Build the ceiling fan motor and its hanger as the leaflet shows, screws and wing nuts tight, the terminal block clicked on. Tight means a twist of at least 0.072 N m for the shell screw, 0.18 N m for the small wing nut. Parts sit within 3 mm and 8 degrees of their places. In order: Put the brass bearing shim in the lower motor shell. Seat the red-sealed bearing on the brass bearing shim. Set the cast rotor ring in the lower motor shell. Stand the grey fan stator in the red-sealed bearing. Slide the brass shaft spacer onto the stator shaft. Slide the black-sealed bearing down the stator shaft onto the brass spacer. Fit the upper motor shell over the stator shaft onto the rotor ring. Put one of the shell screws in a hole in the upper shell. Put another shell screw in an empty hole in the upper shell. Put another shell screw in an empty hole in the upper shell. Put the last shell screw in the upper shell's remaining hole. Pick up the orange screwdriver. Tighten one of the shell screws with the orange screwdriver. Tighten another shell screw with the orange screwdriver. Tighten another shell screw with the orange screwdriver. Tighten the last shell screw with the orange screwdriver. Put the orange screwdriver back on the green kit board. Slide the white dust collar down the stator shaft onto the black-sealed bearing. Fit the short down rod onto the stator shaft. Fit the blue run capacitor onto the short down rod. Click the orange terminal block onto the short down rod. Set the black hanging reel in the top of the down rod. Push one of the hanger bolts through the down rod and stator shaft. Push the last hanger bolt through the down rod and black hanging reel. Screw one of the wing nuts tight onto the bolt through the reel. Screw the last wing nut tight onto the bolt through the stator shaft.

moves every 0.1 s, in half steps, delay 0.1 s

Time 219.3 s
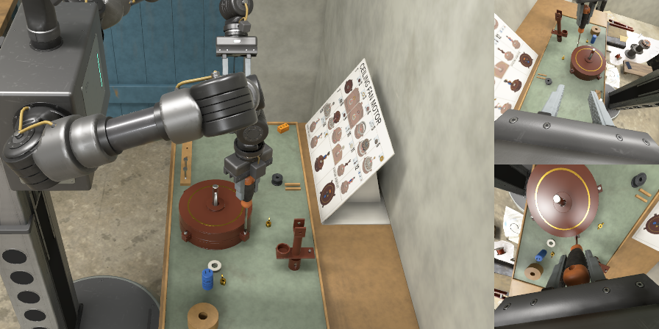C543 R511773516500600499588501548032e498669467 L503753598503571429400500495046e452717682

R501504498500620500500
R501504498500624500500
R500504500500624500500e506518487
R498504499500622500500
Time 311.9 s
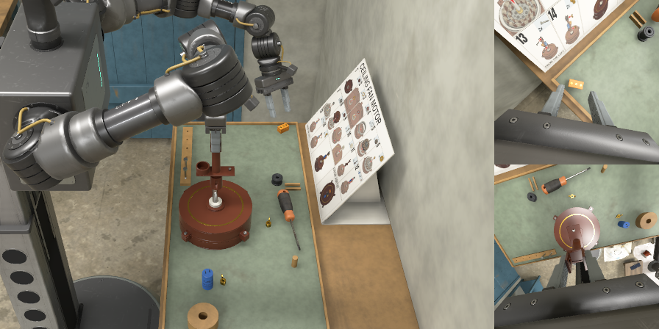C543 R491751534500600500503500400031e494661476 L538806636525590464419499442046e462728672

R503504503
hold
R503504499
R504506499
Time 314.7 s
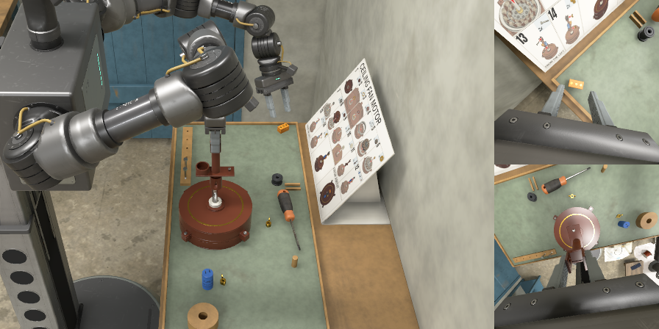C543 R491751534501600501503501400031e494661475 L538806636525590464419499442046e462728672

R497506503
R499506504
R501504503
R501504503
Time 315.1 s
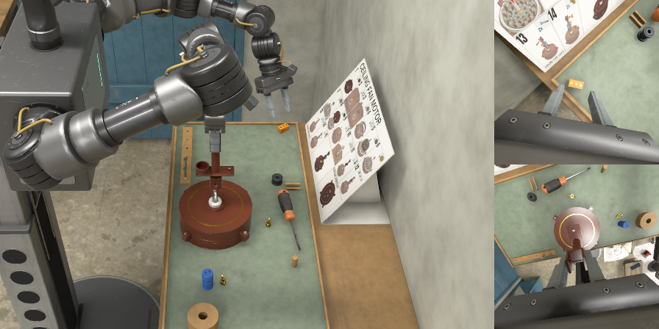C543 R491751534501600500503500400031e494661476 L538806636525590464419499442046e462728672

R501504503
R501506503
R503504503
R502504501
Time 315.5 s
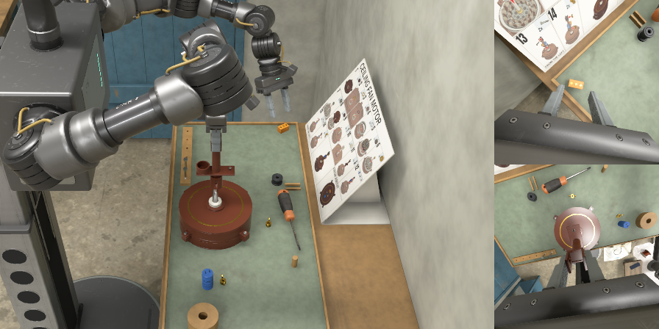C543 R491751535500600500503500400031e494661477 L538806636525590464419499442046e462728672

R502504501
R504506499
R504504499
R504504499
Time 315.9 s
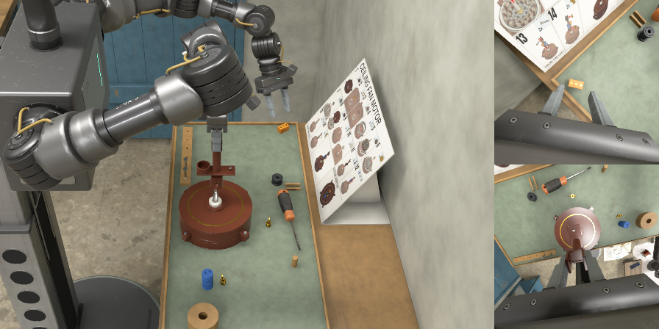C543 R492751535499600500503500400031e494661476 L538806636525590464419499442046e462728672

R504504499
R504506499
R505504497
hold
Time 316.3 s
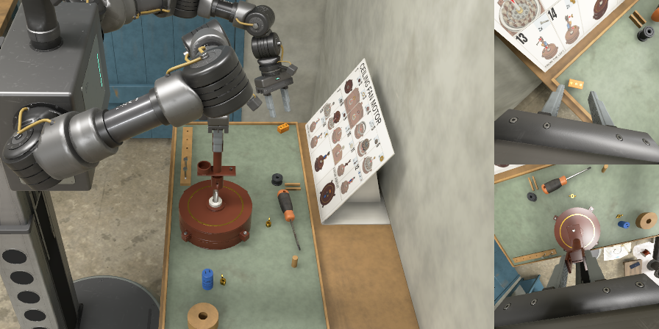C543 R492751534499600500504500400031e494661476 L538806636525590464419499442046e462728672

R505506497
R503506497
R502504494
hold
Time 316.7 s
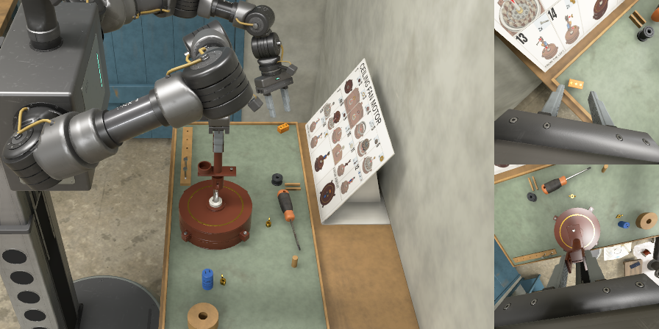C543 R492751534499600501503501400031e494662475 L538806636525590464419499442046e462728672

R503506497
R503506497
R502504494
R500504494
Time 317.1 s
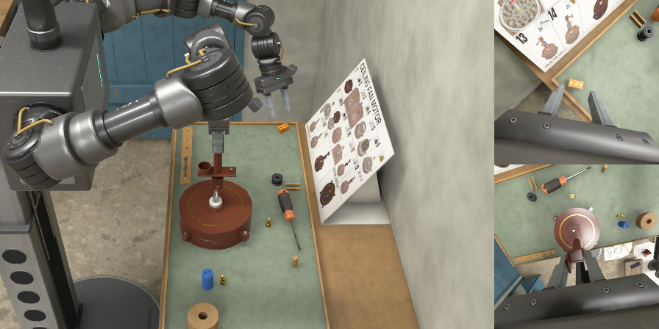C543 R492751533499600501503501400031e494662474 L538806636525590464419499442046e462728672

R500506494
hold
R500504494
R499504496
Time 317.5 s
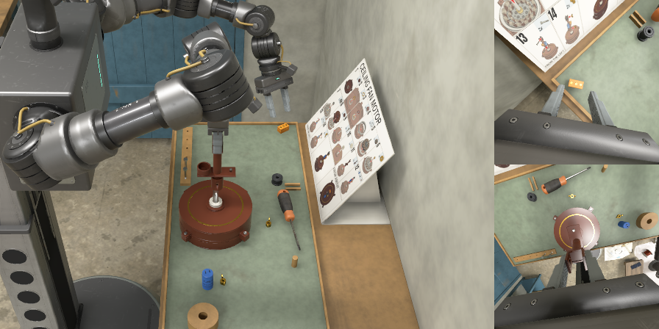C543 R492751533499600502503502400031e495662473 L538806636525590464419499442046e462728672

R499506496
R497506495
R497506497
R497504497
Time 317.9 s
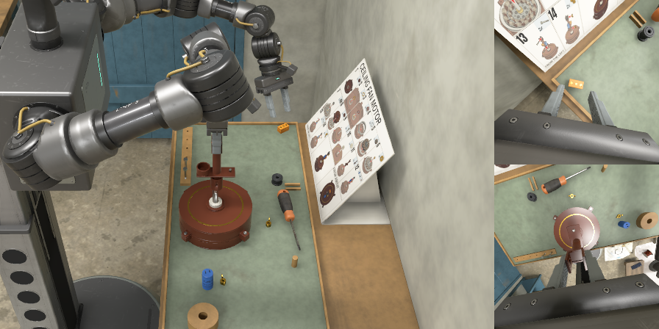C543 R492751533500600502503502400031e495662473 L538806636525590464419499442046e462728672

R497504495
R497506495
R497506497
hold
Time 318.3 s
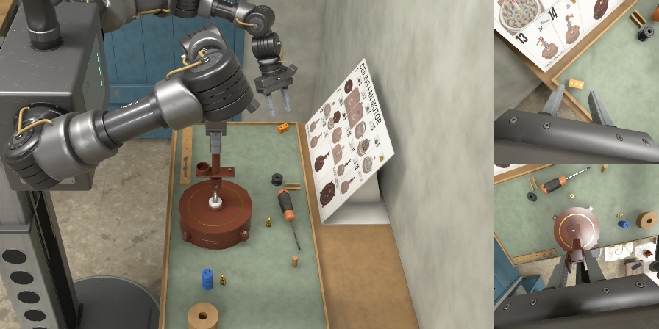C543 R491751533500600502503502400031e494662473 L538806636525590464419499442046e462728672

R496506499
hold
R498504499
R497504501
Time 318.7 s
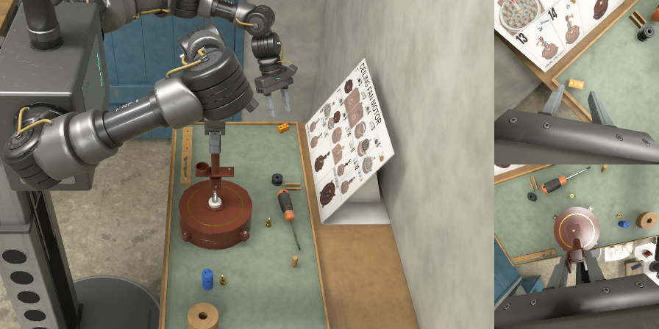C543 R491751533500600501503501400031e494661474 L538806636525590464419499442046e462728672

hold
R496506499
R496506501
R497506503
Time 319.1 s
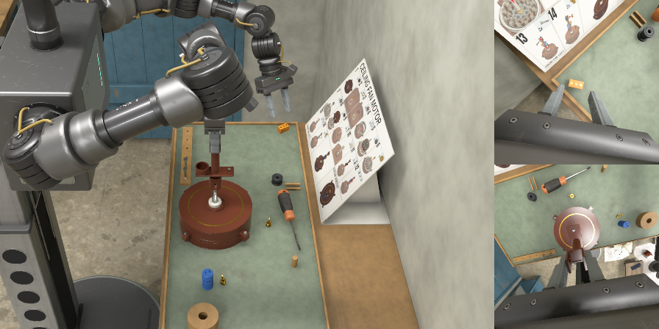C543 R491751534501600501503501400031e494661475 L538806636525590464419499442046e462728672

hold
R497504501
R499504504
hold
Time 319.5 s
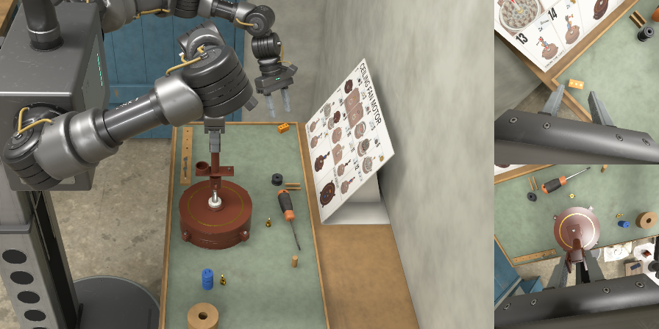C543 R491751534501600500503500400031e494661476 L538806636525590464419499442046e462728672

hold
R499506502
R501506504
R501504503
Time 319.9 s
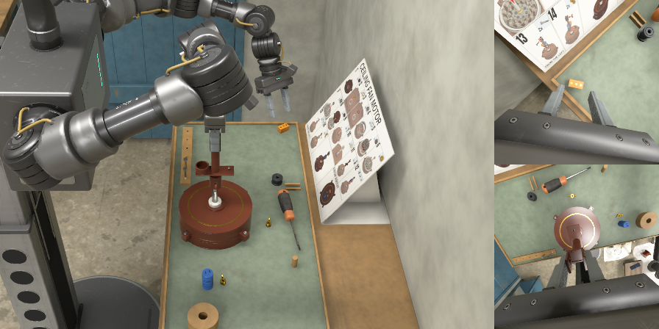C543 R491751535500600500503500400031e494661477 L538806636525590464419499442046e462728672

R501504503
R503504503
R504506501
hold
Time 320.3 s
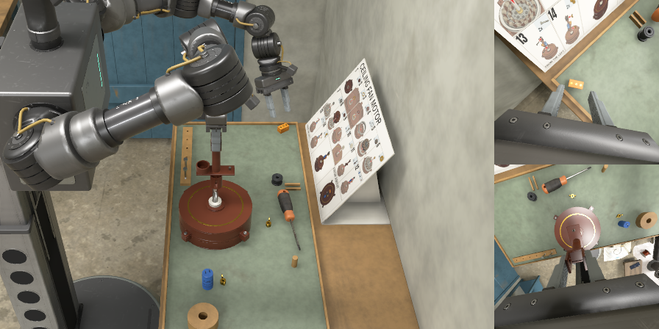C543 R491751535500600500503500400031e494661477 L538806636525590464419499442046e462728672

R502504501
R504504501
hold
R504506499
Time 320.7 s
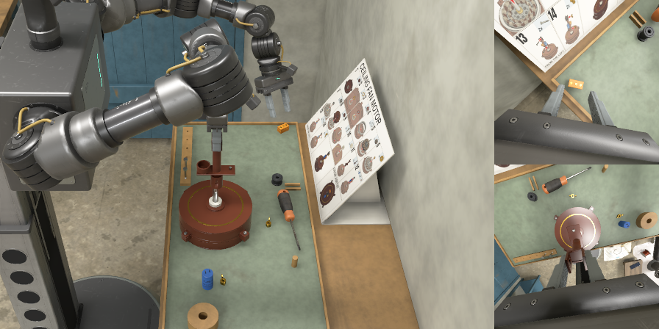C543 R492751535499600500503500400031e494662477 L538806636525590464419499442046e462728672

R504506499
R504504499
R505504497
R507504498
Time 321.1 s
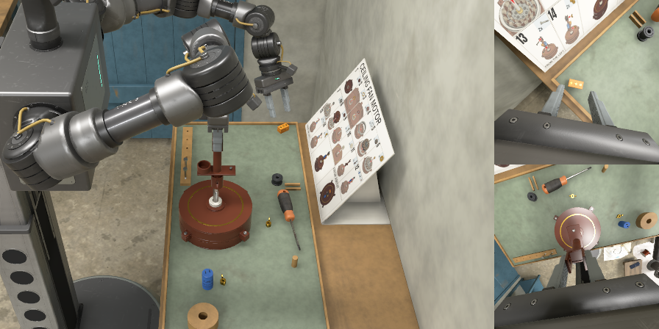C543 R492751535499600500504500400031e494662476 L538806636525590464419499442046e462728672

hold
R504506499
R503506497
hold
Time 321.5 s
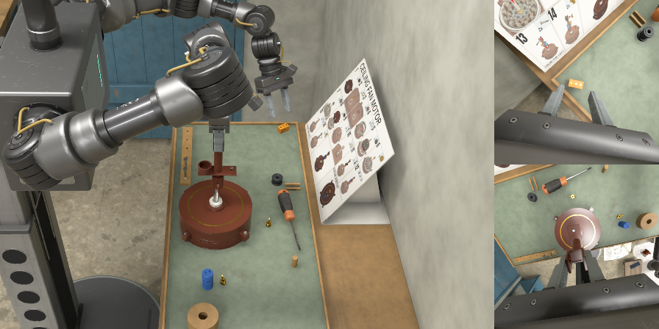C543 R493751534499600500503500400031e494662476 L538806636525590464419499442046e462728672

R503504497
R504504495
hold
R503506497
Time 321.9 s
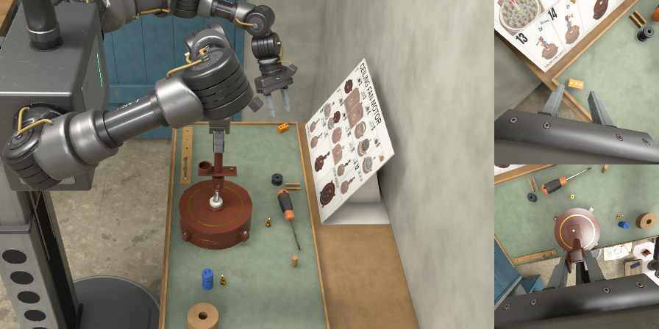C543 R493751534499600501503501400031e495662474 L538806636525590464419499442046e462728672

R501506496
R502506494
R502504494
R502504492
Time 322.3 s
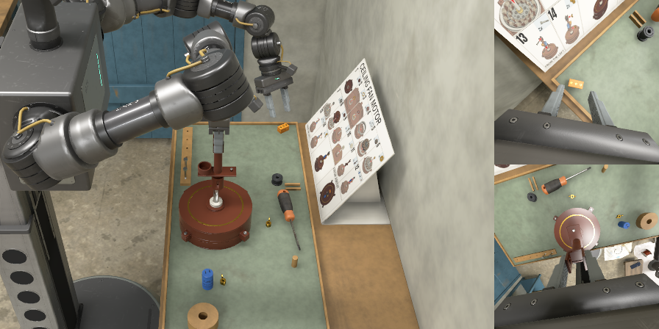C543 R493751533499600501503501400031e495662474 L538806636525590464419499442046e462728672

hold
R502506494
R499506496
R497506495
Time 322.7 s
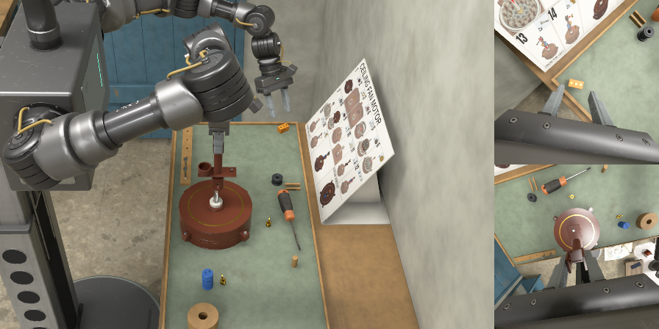C543 R492751533499600502503502400031e495662473 L538806636525590464419499442046e462728672

hold
R500504494
hold
R500506494
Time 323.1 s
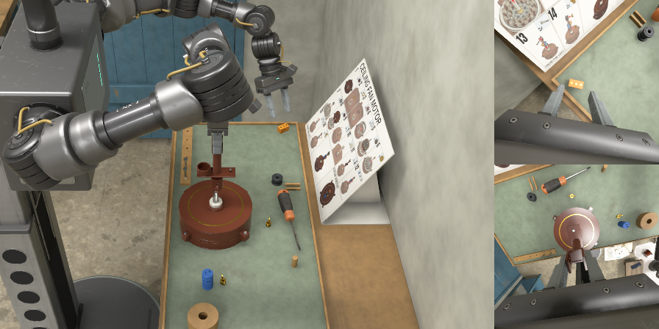C543 R492751533499600502503502400031e495662473 L538806636525590464419499442046e462728672

hold
R497506497
R497506497
R497504495
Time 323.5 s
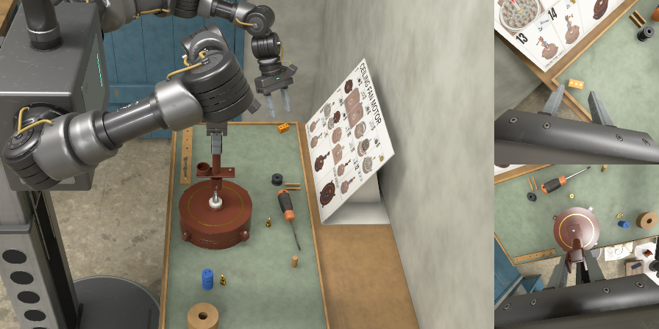C543 R491751533500600502503502400031e495662473 L538806636525590464419499442046e462728672

R497506495
R497506497
hold
R498504499
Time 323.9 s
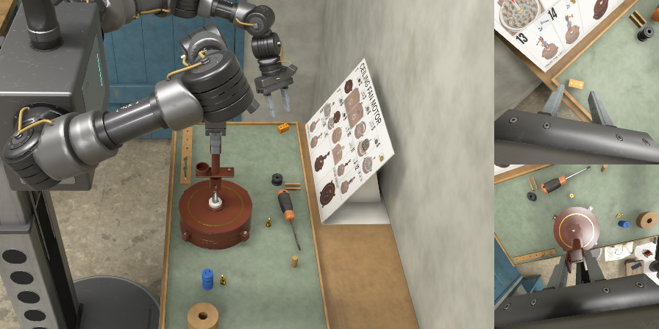C543 R491751533500600502503502400031e495662473 L538806636525590464419499442046e462728672

R496506499
hold
R499504497
R498504499
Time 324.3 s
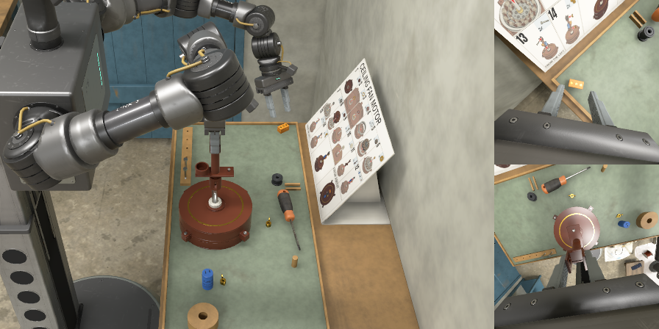C543 R491751533500600502503502400031e494662474 L538806636525590464419499442046e462728672

R496506499
R496506501
hold
R497504501
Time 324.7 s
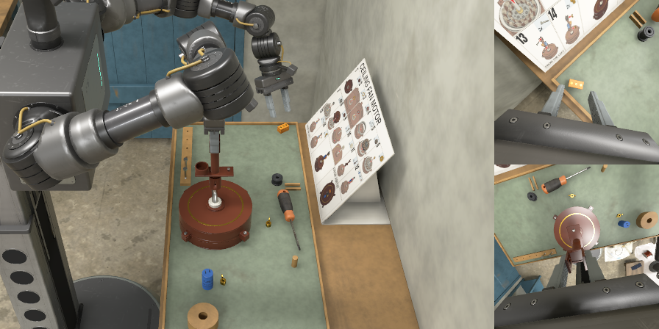C543 R490751534501600501503501400031e494662475 L538806636525590464419499442046e462728672

hold
R499506502
R497506503
R497504503
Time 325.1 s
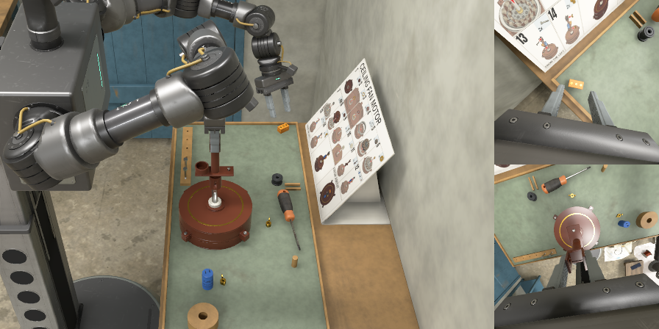C543 R491751534501600501503500400031e494661476 L538806636525590464419499442046e462728672

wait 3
R498506499
hold
R498510499
R498514499
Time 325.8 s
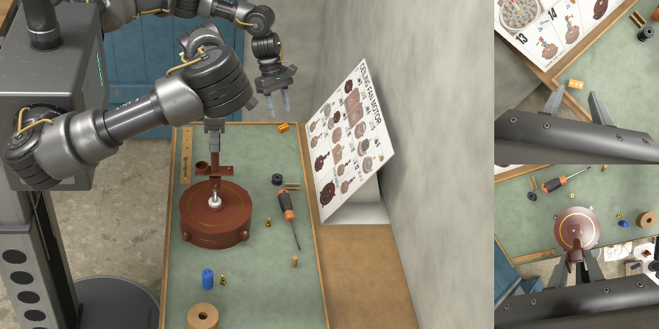C543 R490751534501600500503500400031e494662476 L538806636525590464419499442046e462728672

R500498500500500500500
R500498500501500503500
hold
hold
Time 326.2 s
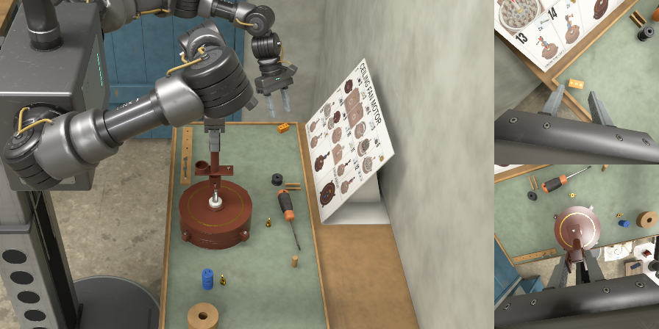C543 R491751534499600501503501400031e494662475 L538806636525590464419499442046e462728672

hold
hold
R498500499
R498502499
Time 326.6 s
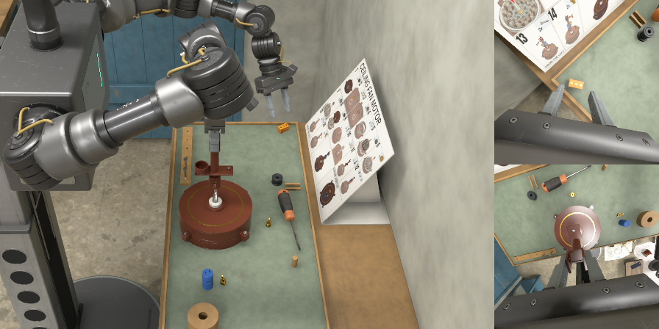C543 R490751534500600501503501400031e494662475 L538806636525590464419499442046e462728672

R498504499
hold
hold
R500506500
hold
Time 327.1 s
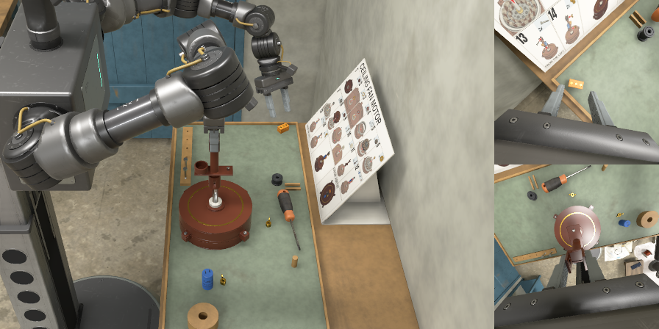C543 R490751534500600501503501400031e494662476 L538806636525590464419499442046e462728672

R501504498
hold
R499504497
hold
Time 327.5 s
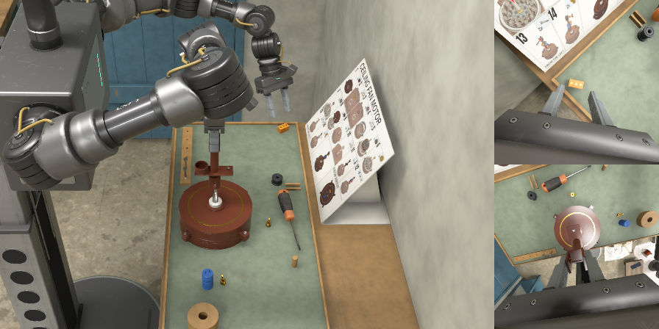C543 R490751534500600501503501400031e495662475 L538806636525590464419499442046e462728672

R496504501499500502500
R497504501
R501506503
R501504503
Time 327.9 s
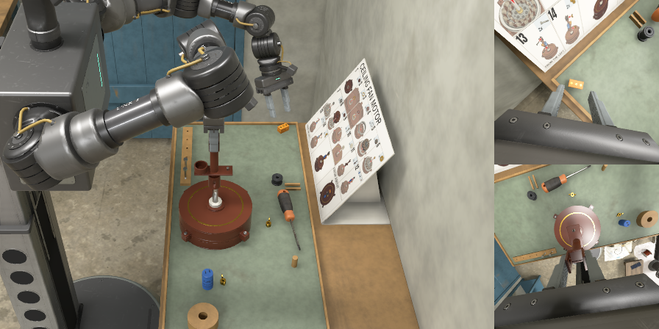C543 R490751535500600500503500400031e494662476 L538806636525590464419499442046e462728672

R500504500
R501504498
R503504497
R501504496
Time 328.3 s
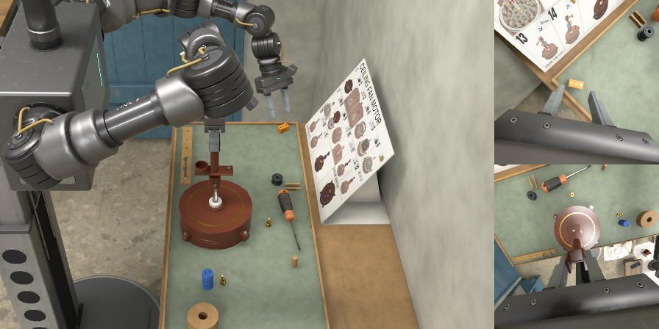C543 R491751534499600501503501400031e495662476 L538806636525590464419499442046e462728672

hold
R499506496
R497504495
hold
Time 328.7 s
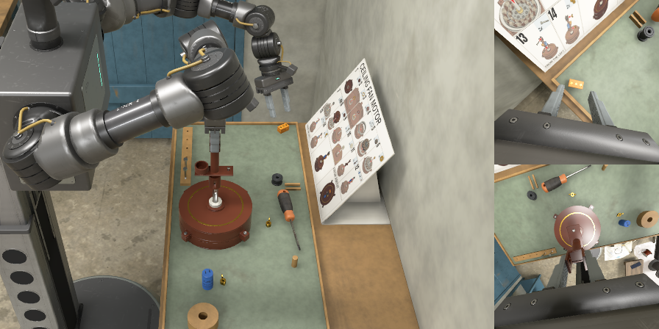C543 R490751534499600501503501400031e495662475 L538806636525590464419499442046e462728672

R497504497
R497506497
R496504499
R494504500
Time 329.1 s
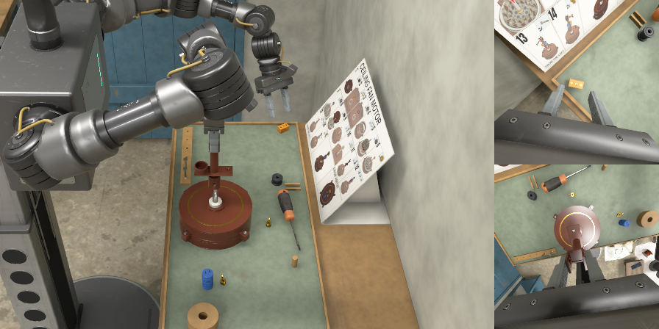C543 R490751534500600501503501400031e495662475 L538806636525590464419499442046e462728672

hold
R497504501
R499506502
R499504504
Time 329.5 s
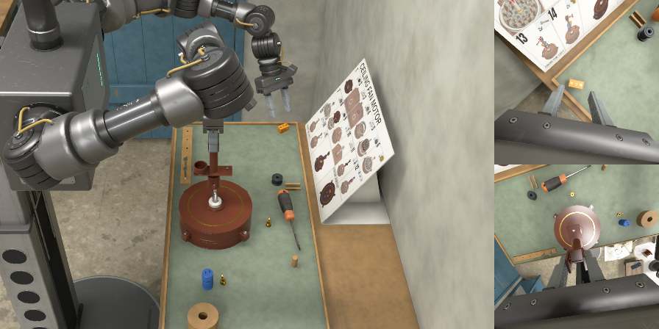C543 R490751534500600501503501400031e494662476 L538806636525590464419499442046e462728672

hold
R499504502
hold
R501504503
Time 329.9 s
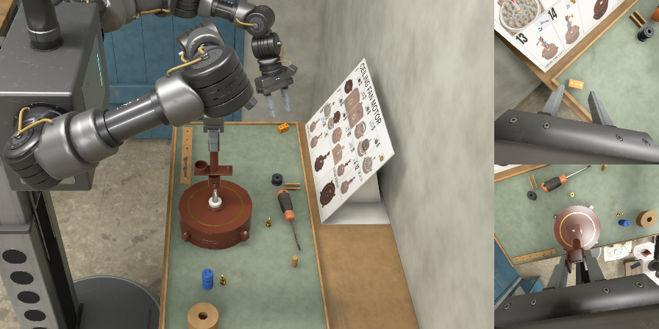C543 R490751535500600500503500400031e494662476 L538806636525590464419499442046e462728672

hold
R502506501
R502504501
R502504501
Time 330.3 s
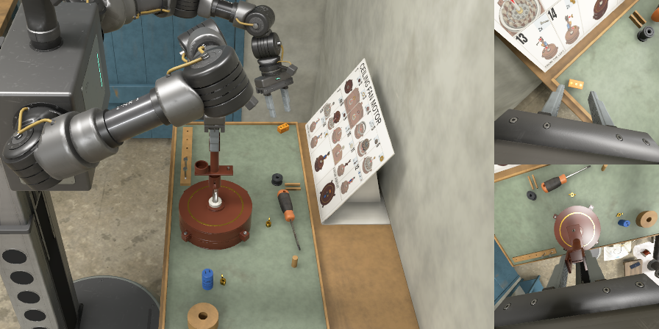C543 R490751535500600500503500400031e494662477 L538806636525590464419499442046e462728672

R504504499
R503504497
hold
hold
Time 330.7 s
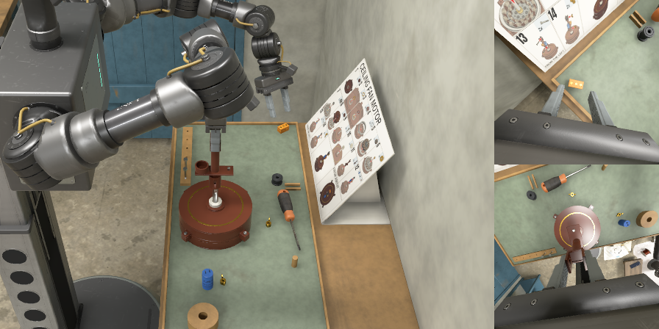C543 R491751535499600500503500400031e495662476 L538806636525590464419499442046e462728672

R501506496
R502504494
hold
R499504496
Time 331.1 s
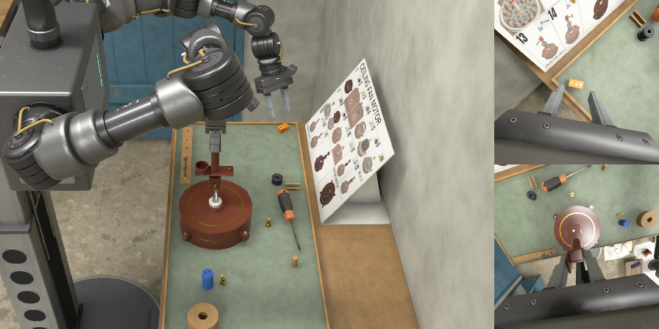C543 R491751534499600501503501400031e495662475 L538806636525590464419499442046e462728672

hold
R497506495
R497504495
hold
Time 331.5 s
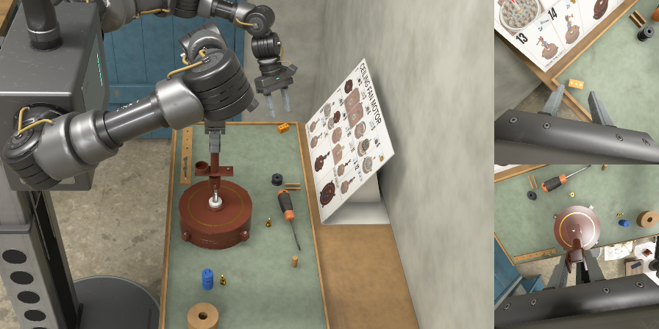C543 R490751534500600501503501400031e495662474 L538806636525590464419499442046e462728672

R497504497
hold
R496504499
R494504498
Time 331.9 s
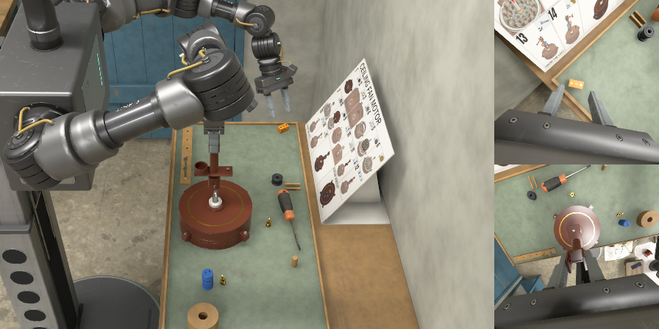C543 R490751534500600501503501400031e495662474 L538806636525590464419499442046e462728672

hold
R496504501
R497506501
R497504501
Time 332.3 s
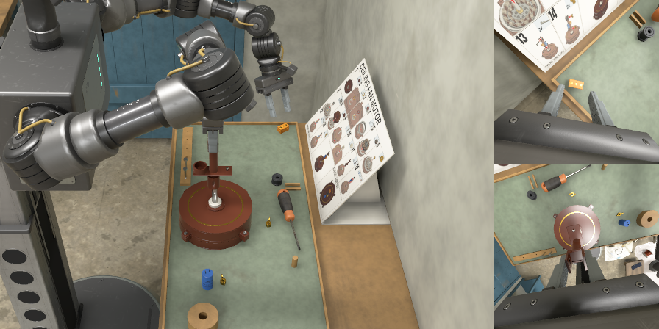C543 R490751534500600501503501400031e495662475 L538806636525590464419499442046e462728672

R497504501
R497504503
hold
R497506503
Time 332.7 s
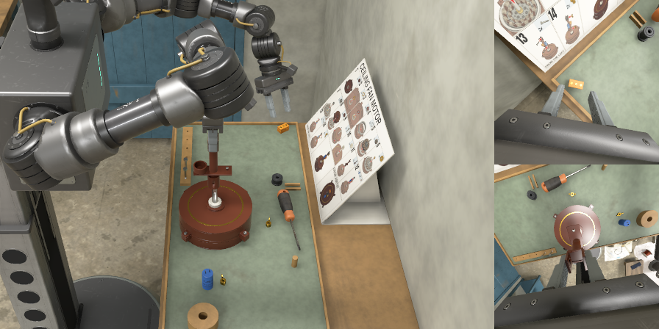C543 R489751535500600500503500400031e494662476 L538806636525590464419499442046e462728672

R499504502
R499504502
R499504504
R499504502
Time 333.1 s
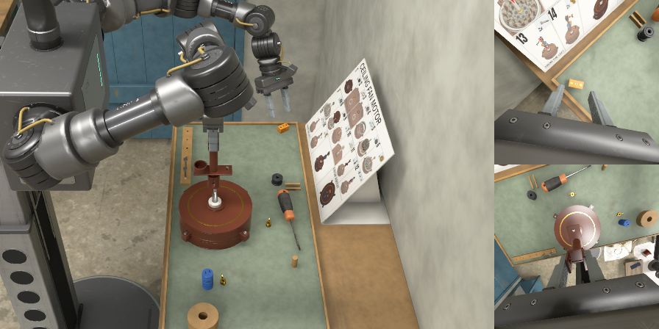C543 R490751535500600500503500400031e494662477 L538806636525590464419499442046e462728672

R501504503
hold
R501504503
hold
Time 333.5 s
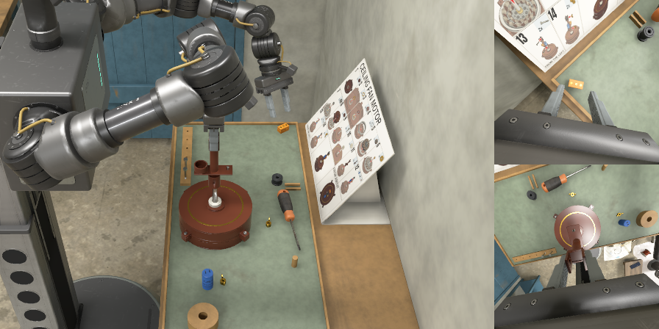C543 R490751535500600500503500400031e494662477 L538806636525590464419499442046e462728672

R504504501
hold
hold
R502504501
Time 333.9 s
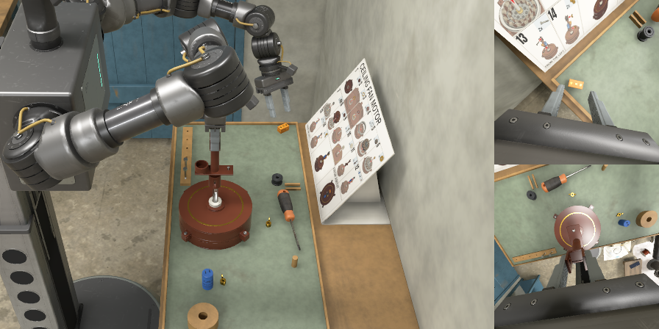C543 R491751535499600500503500400031e495662477 L538806636525590464419499442046e462728672

R504504499
hold
R503504499
R503504497
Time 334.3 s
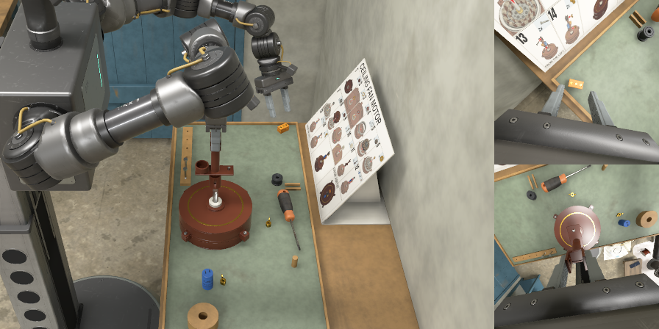C543 R491751535499600500503500400031e495662476 L538806636525590464419499442046e462728672

R503504497
R503504497
R503506497
R501504496
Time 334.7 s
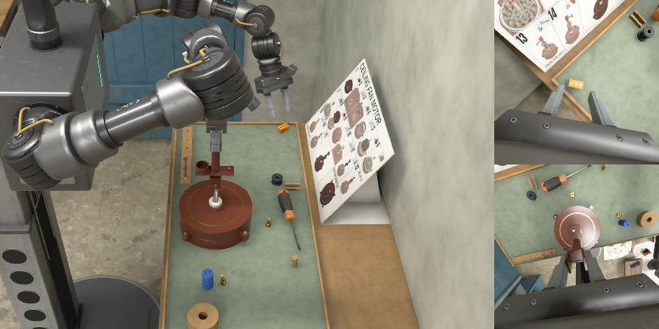C543 R491751534498600501503501400031e495663475 L538806636525590464419499442046e462728672

hold
R499504496
R500504494
hold
